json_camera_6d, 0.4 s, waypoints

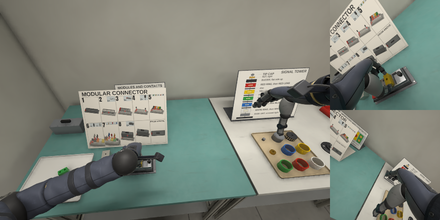R 326 21 443, 0 73 68, -10 -68 73, 96, tips 15 -12 123, 21 106 124, 4 106 125, -13 107 122, -28 104 102. L -115 222 619, -1 73 68, 11 68 -73, 18, tips 16 -25 124, 16 -70 125, 6 -45 63, -10 -43 56, -22 -41 51. Base. Head -6 43. Camera 654, 0 -73 -68
{"right": {"position": [0.326, 0.021, 0.443], "rotation": [-0.995, 0.069, -0.075, -0.102, -0.677, 0.729], "gripper": 0.096, "thumb": [0.015, -0.012, 0.123], "index": [0.021, 0.106, 0.124], "middle": [0.004, 0.106, 0.125], "ring": [-0.013, 0.107, 0.122], "little": [-0.028, 0.104, 0.102]}, "left": {"position": [-0.115, 0.222, 0.619], "rotation": [0.994, -0.065, 0.087, 0.108, 0.679, -0.726], "gripper": 0.018, "thumb": [0.016, -0.025, 0.124], "index": [0.016, -0.070, 0.125], "middle": [0.006, -0.045, 0.063], "ring": [-0.010, -0.043, 0.056], "little": [-0.022, -0.041, 0.051]}, "base": [0.000, 0.000, 0.000], "head": [-0.102, 0.748]}

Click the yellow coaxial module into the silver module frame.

{"right": {"position": [0.327, 0.021, 0.443], "rotation": [-0.995, 0.068, -0.075, -0.102, -0.677, 0.729], "gripper": 0.096, "thumb": [0.015, -0.012, 0.123], "index": [0.021, 0.106, 0.124], "middle": [0.004, 0.106, 0.125], "ring": [-0.013, 0.107, 0.122], "little": [-0.028, 0.104, 0.102]}, "left": {"position": [-0.115, 0.224, 0.621], "rotation": [0.994, -0.067, 0.084, 0.107, 0.681, -0.725], "gripper": 0.002, "thumb": [0.019, -0.048, 0.117], "index": [0.019, -0.048, 0.118], "middle": [0.006, -0.045, 0.063], "ring": [-0.010, -0.043, 0.056], "little": [-0.021, -0.041, 0.051]}, "base": [0.000, 0.000, 0.001], "head": [-0.102, 0.748]}
